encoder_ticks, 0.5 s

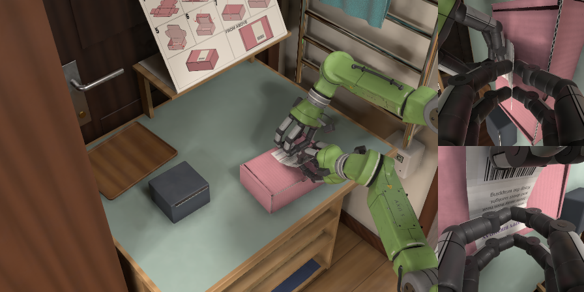R joints -3 27 36 24 65 -97 -53, 651 -25 84, 10 58 -81, 11 80 59, 0, tips 18 -5 142, 18 4 143, -18 6 143, -18 -3 141. L joints -33 -29 60 66 -13 -55 49, 571 -17 107, 81 -11 -57, -56 8 -82, 0, tips 18 8 146, 18 -6 146, -18 -6 146, -18 7 146. Torso joints 739. Base. Camera -29 774 1140, 54 -45 -71, -67 -74 -4
2015,2361,2458,2325,2786,947,1443,0,18,-5,142,18,4,143,-18,6,143,-18,-3,141,1674,1719,2727,2793,1896,1419,2609,0,18,8,146,18,-6,146,-18,-6,146,-18,7,146,739,0,0,2048

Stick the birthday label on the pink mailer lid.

2014,2363,2438,2318,2787,958,1428,0,18,16,131,18,-30,119,-18,-31,118,-18,26,123,1682,1728,2738,2786,1923,1403,2592,16,18,19,146,18,-14,146,-18,-15,146,-18,18,147,738,0,0,2048
